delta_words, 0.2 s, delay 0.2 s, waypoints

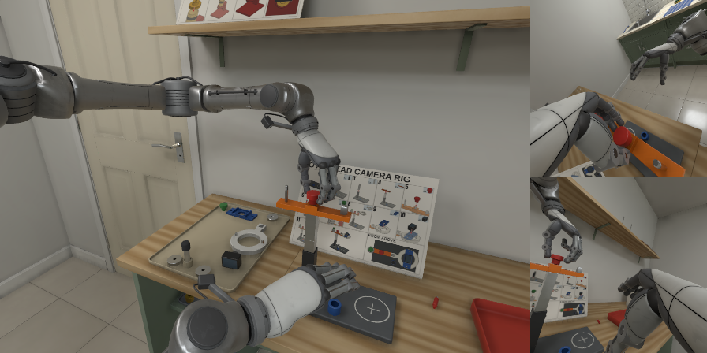R 91 400 417, 49 66 57, 76 -64 10, 104, tips 9 -10 133, 25 112 135, 6 113 135, -11 113 131. L 117 314 650, -1 100 1, -57 -2 82, 40, tips 14 -23 134, 25 -80 136, 7 -79 135, -11 -43 66. Base. Camera 624, 0 38 92, 100 1 0

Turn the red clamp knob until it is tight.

R right 0 tipaway 0t500500500i500500500m500500500r500500500 L left 1 near 2 ccw 46 tipright 1 close 1t500501500i500500499m500500500r500500503 B500500500
